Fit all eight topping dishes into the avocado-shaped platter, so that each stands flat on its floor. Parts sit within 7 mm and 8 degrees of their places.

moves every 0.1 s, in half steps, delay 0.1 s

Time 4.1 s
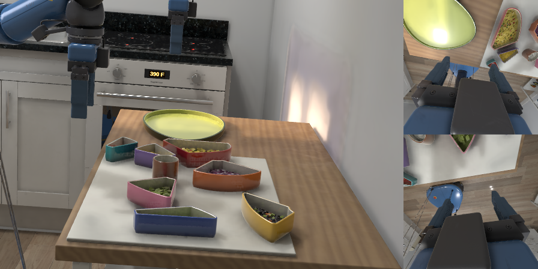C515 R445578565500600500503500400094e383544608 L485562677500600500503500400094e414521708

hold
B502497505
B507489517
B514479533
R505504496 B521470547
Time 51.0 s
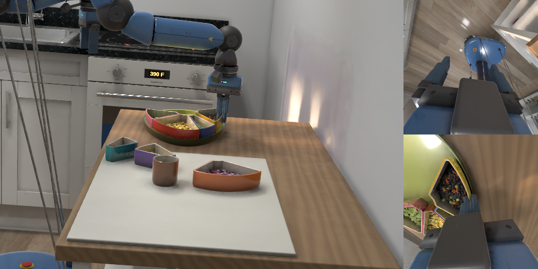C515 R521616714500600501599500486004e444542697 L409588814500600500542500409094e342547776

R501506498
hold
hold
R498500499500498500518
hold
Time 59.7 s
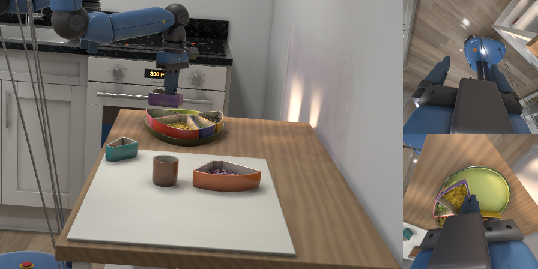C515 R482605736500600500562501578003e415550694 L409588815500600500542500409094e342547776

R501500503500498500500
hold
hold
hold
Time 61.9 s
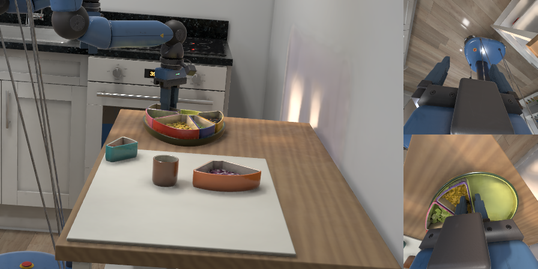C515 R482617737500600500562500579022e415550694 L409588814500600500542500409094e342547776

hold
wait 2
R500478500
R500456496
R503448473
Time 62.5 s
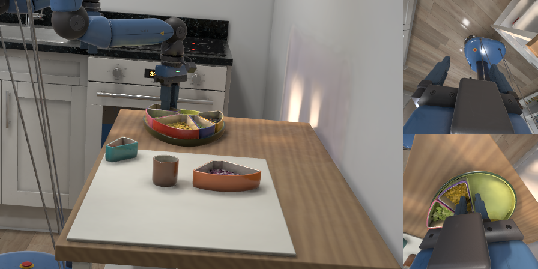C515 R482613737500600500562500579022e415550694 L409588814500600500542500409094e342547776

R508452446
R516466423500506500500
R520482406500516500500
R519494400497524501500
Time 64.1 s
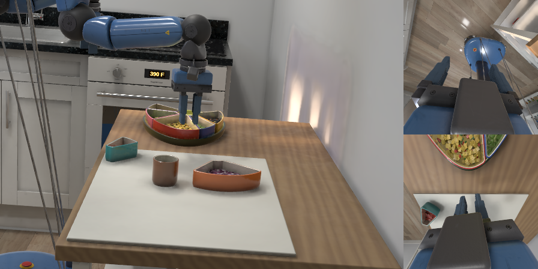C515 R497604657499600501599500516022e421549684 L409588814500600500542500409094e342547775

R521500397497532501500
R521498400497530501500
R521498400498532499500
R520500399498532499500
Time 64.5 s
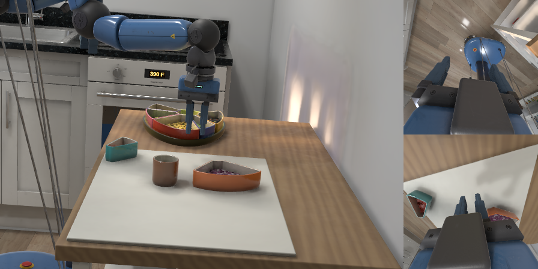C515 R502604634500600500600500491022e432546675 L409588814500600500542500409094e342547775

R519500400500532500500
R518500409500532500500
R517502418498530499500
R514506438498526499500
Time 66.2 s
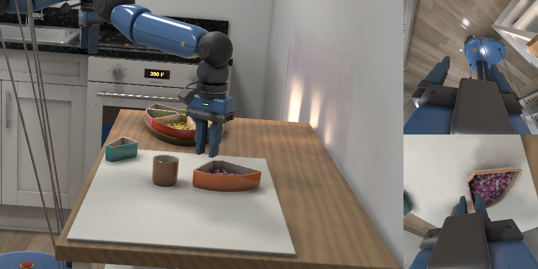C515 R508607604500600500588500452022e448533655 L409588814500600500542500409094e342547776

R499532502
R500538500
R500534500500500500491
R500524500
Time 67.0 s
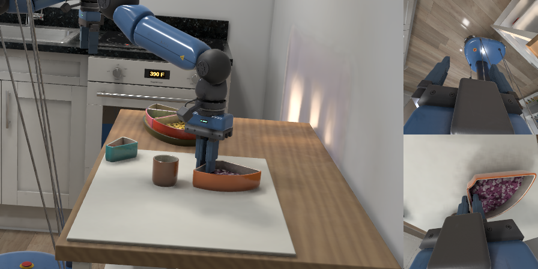C515 R508616605500600501588500452013e450531653 L409588814500600500542500409094e342547776

hold
hold
hold
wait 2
R500480500
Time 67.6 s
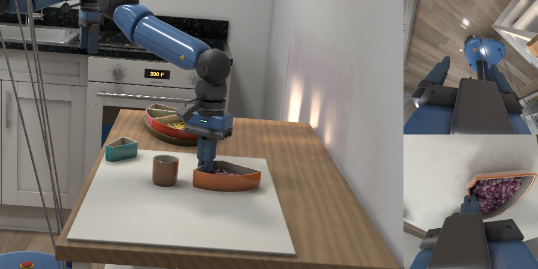C515 R508616605500600501588500452003e450531653 L409588814500600500542500409094e342547776

R500460500
R501438498498500499500
R500424500
R499438502
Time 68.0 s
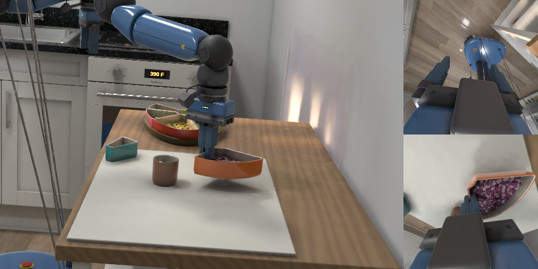C515 R508607604500600500588500452003e448533655 L409588814500600500542500409094e342548776

R499464502
R500486500
hold
hold
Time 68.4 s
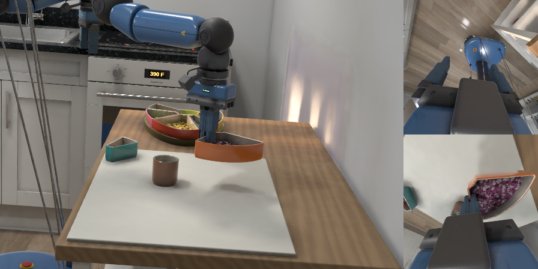C515 R508600605500600500588500452003e447534656 L409588814500600500542500409094e342547776

hold
R498496522498516499500
R498496548498534499500
R498498570500548500500
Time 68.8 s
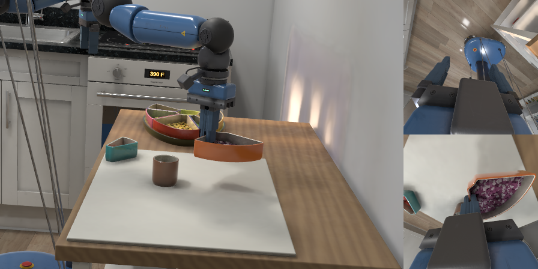C515 R508600608500600500583500445003e446535657 L409588814500600500542500409094e342547776

R498498584501560498500
R496500595501566498500
R495500601500566500500
R495498604500566500500
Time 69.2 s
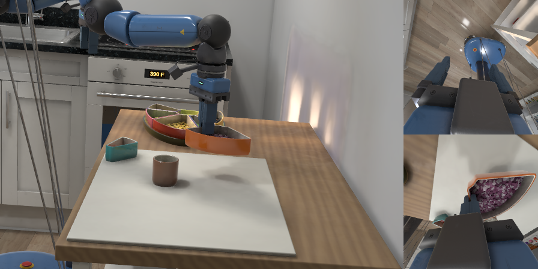C515 R507600627500600500550500413003e440541668 L409588814500600500542500409094e342547776

R497498605501568498500
R495498604501568498500
R495498604500566500500
R497498605500566500500
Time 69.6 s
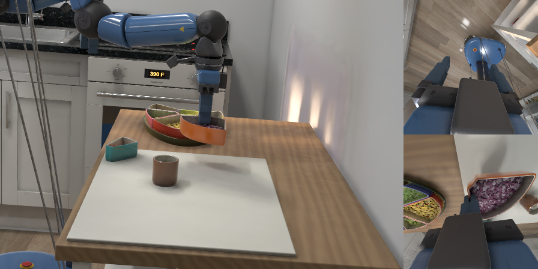C515 R506600650500600499501499400003e432546678 L409588814500600500542500409094e342547776

R498500603500566500500
R498500603500566500500
R495498604500568500500
R495498604501568498500
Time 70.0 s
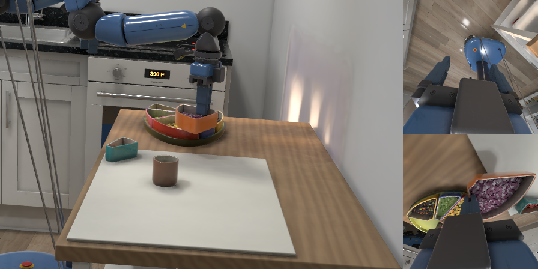C515 R506600673500600499452499412003e427548685 L409588814500600500542500409094e342547776

R495500604500566500500
R498498603500566500500
R498498603500568500500
R497498605500568500500
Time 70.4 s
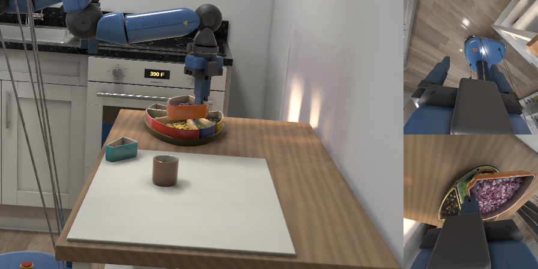C515 R505600696500600499415500447003e425548690 L409588814500600500542500409094e342547776

R497498605500566500500
R497498605502566501500
R498500603502566501500
R498504596500566500500
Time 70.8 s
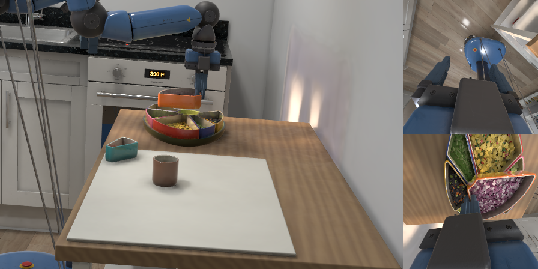C515 R504600720500600499400500496003e427548695 L409588814500600500542500409094e342547776

R498506584500566500500
R500512564502558501500
R501516543502548501500
R501514524502534501500
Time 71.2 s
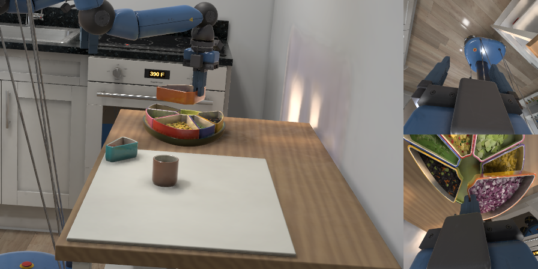C515 R503603736500600500409500541003e431546701 L409588815500600500542500409094e342547776

R501508510502518501500
hold
R498500499500502500500
hold
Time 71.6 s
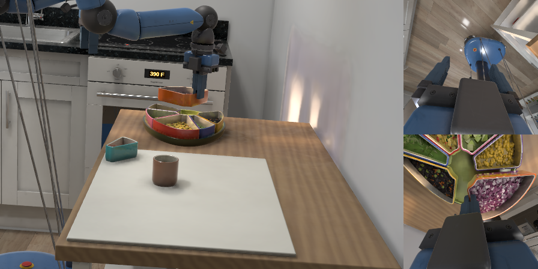C515 R503605738500600500415500552003e432546702 L409588814500600500542500409094e342547776

R500498500501500503500
R500498500
hold
hold
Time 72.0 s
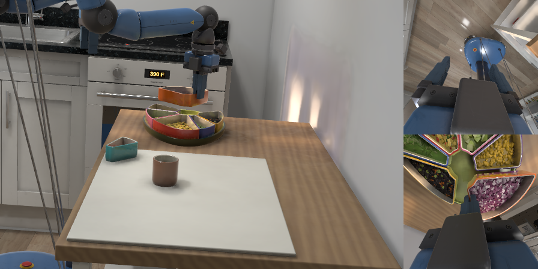C515 R503605738499600500415499553003e433546702 L409588814500600500542500409094e342547776

hold
hold
hold
R497498501
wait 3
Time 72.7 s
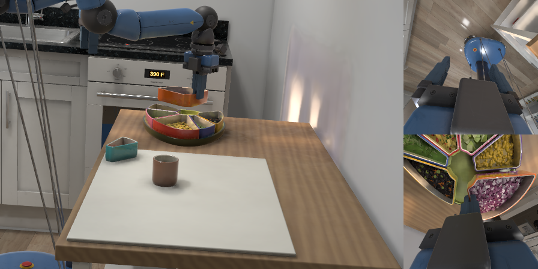C515 R503605738499600500415499553003e432546702 L409588814500600500542500409094e342547776

R499500502
R500504504
R500512504
R499520502
R499526497
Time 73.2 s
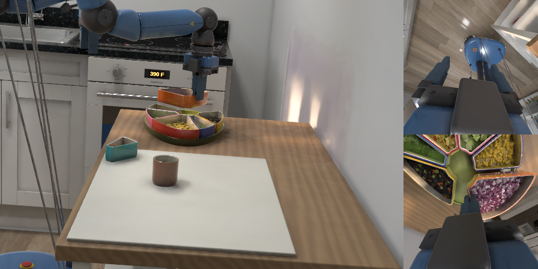C515 R503606739499600500415499553003e433546702 L409588814500600500542500409094e342547776

R499526494
R498524496
R498520499
R498516499
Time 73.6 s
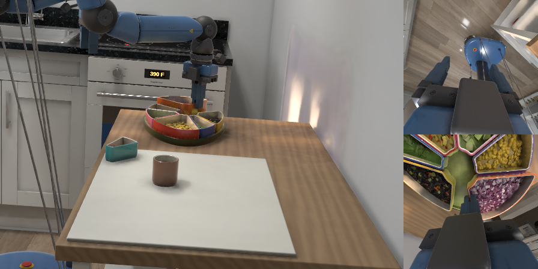C515 R503613738499600500415499553003e433546702 L409588814500600500542500409094e342547776

R500512500
R499508502
R499504502
R498502499
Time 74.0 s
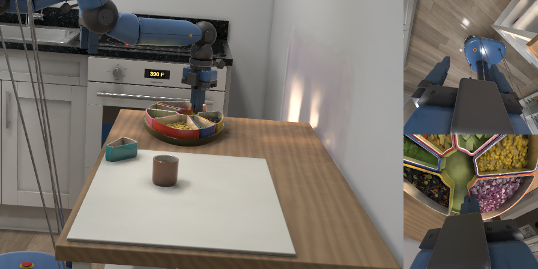C515 R503616738499600500415499553003e433546702 L409588814500600500542500409094e342547776

R498500499
hold
hold
R500500500500500500519
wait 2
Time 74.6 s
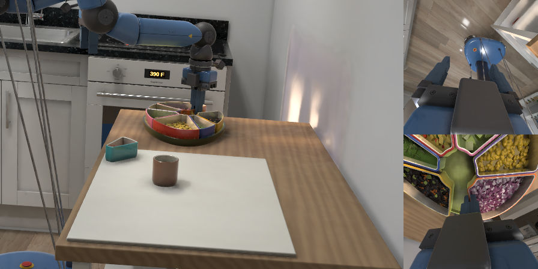C515 R503617738499600500415500553003e433546702 L409588814500600500542500409094e342547776

hold
hold
hold
hold
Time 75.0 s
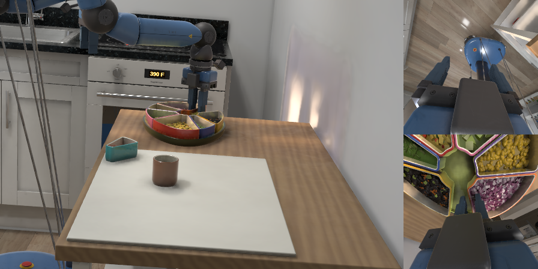C515 R503617738499600500415499553022e433545702 L409588814500600500542500409094e342547776

hold
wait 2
R498476499
R496454495
R488448474
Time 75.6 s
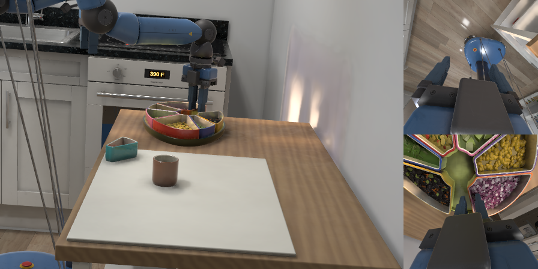C515 R503615738499600500415499553022e433546702 L409588814500600500542500409094e342547776

R480452447
R470466421500492500500
R462482407500480500500
R461494401500470500500
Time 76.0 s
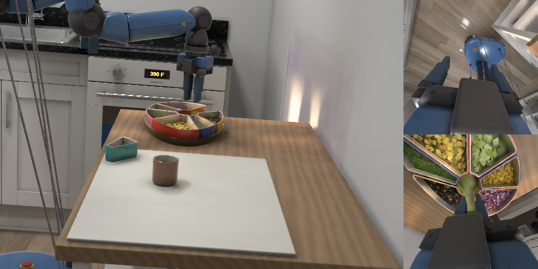C515 R498604725499600500413499549022e425548697 L409588815500600500542500409094e342547776

R462500400500464500500
R462502400497460501500
R460500403497460501500
R460500403500460500500
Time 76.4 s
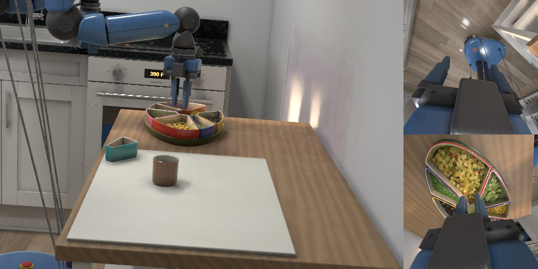C515 R489604703500600500403500523022e412550690 L409588814500600500542500409094e342547775

R459500400500458500500
R459500400498458499500
R459502400497460501500
R461502401497460501500
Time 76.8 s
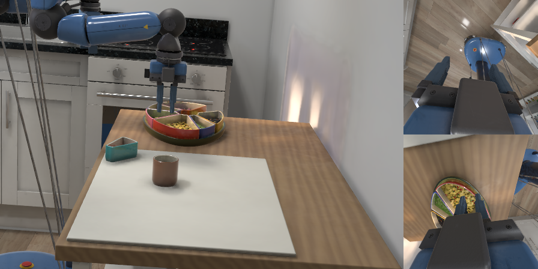C515 R480604681500600501400500492022e402550690 L409588814500600500542500409094e342547776

R461500401498460499500
R459500400499460502500
R458502402499460502500
R463504410498460499500
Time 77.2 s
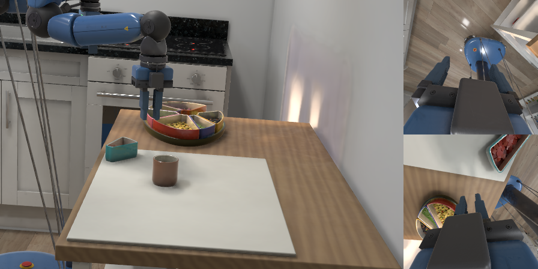C515 R471604660500600501407500462022e399550693 L409588814500600500542500409094e342547776

R468506420497460501500
R474508436497464501500
R481510455499470502500
R488510474499480502500
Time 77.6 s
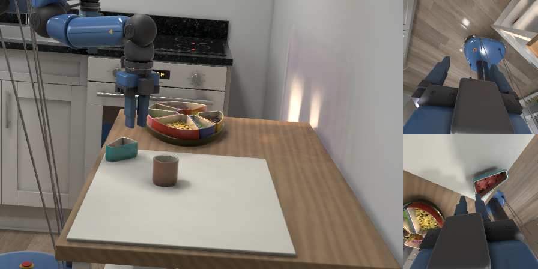C515 R464605644500600500422500438022e401550693 L409588814500600500542500409094e342547776

R496508488498490499500
R500504496498496499500
R501502498
hold
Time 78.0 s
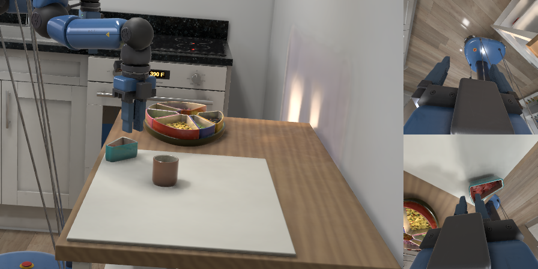C515 R464607641500600500427500432022e402550693 L409588814500600500542500409094e342547776

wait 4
R500500500
hold
hold
R500516500
R500534500
R500538500500498500500
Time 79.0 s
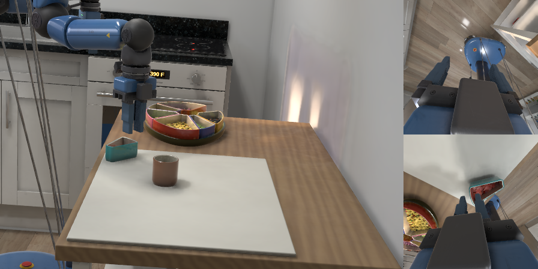C515 R464608641500600500427500432022e402550693 L409588814500600500542500409094e342547776

R500534500500498500491
R500524500
R500514500
hold
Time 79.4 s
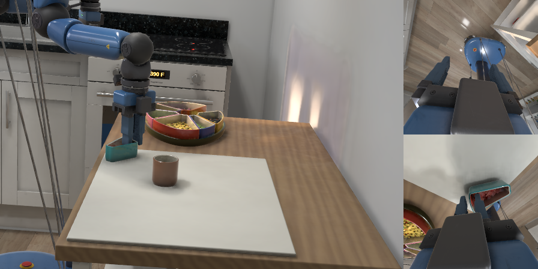C515 R464616641500600500427500431014e403550693 L409588814500600500542500409094e342547776

hold
R499500502500500500487
hold
hold
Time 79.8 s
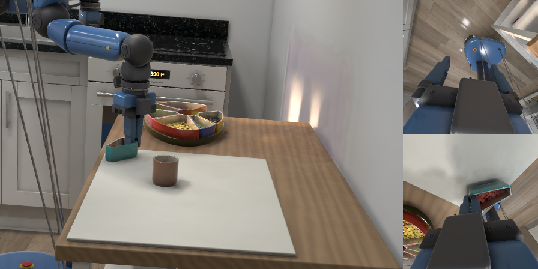C515 R464617641500600500427500431004e403550693 L409588814500600500542500409094e342547776

hold
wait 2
R500484500
R500468500
R500450500
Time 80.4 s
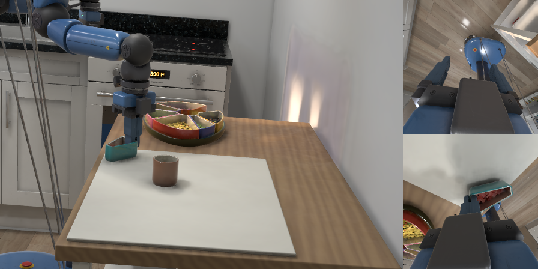C515 R464615641500600500427500431004e403550693 L409588814500600500542500409094e342548776

R500442500
R500454500
R501474498
R501488498
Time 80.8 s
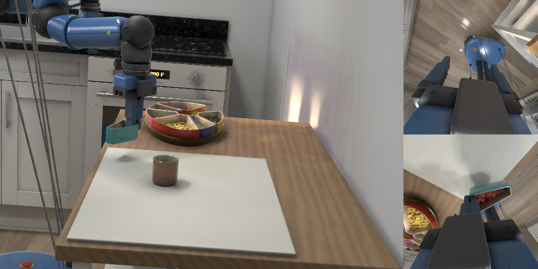C515 R464605642500600500427500431004e402550693 L409588814500600500542500409094e342547776

R500496500
hold
hold
R510500521500502500500
